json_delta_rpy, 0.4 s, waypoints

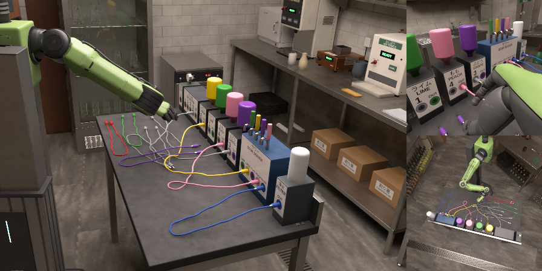R 313 -540 182, 43 -47 -77, -62 -78 12, 16, tips 15 25 124, 15 69 125, 6 43 74, -10 40 66. Base. Camera -1277 -560 845, 90 -7 -42, -6 -100 4

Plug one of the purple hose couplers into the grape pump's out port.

{"arm": {"position": {"x": 0.8, "y": 0.3, "z": -58.9}, "rotation": {"roll": -0.5, "pitch": 0.0, "yaw": -0.1}, "thumb": {"thumb_x": -0.2, "thumb_y": -0.2, "thumb_z": 0.0}, "index": {"index_x": -0.3, "index_y": 0.2, "index_z": 0.0}, "middle": {"middle_x": -0.1, "middle_y": 0.0, "middle_z": 0.1}, "ring": {"ring_x": 0.0, "ring_y": 0.0, "ring_z": -0.7}}}
